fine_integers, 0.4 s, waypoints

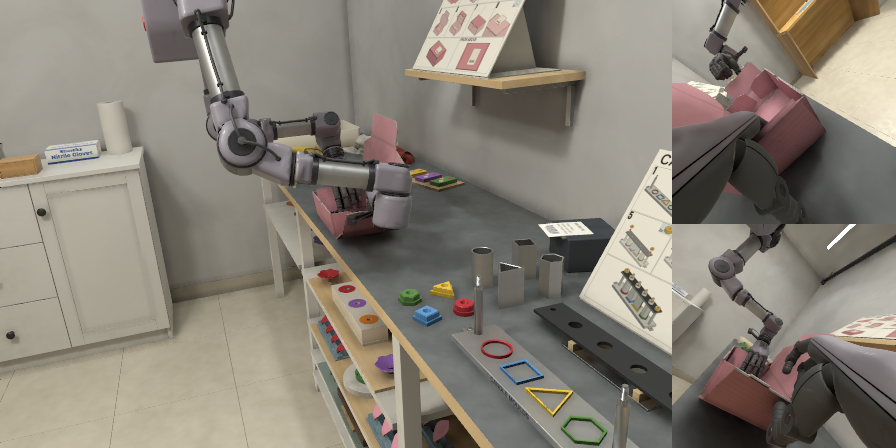R 370 -210 898, 10 72 -69, 10 68 72, 23, tips 16 21 107, 24 75 109, 5 43 74, -11 40 66, -27 38 59. L 354 114 816, 10 -2 -99, 4 100 -2, 96, tips 15 12 123, 25 -99 126, 5 -106 125, -16 -106 122, -39 -101 104. Base. Camera 49 -1466 1318, 17 93 -33, 98 -21 -8
36993,-20978,89766,1971,28325,12114,2297,1617,2139,10742,2351,7531,10925,500,4342,7426,-1131,4009,6598,-2707,3776,5948,35417,11418,81590,599,30391,-318,9600,1511,1198,12305,2524,-9886,12632,500,-10634,12528,-1613,-10650,12194,-3943,-10071,10391,0,0,0

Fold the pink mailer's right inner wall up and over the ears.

36835,-17377,91044,2051,28794,11013,2231,1643,2250,10740,2333,7544,10929,500,4285,7399,-1135,3951,6577,-2715,3707,5911,35311,11618,81000,565,30334,120,9557,1521,1184,12341,2417,-9164,12749,500,-10615,12531,-1616,-10584,12194,-3979,-10151,10350,2,-7,-2
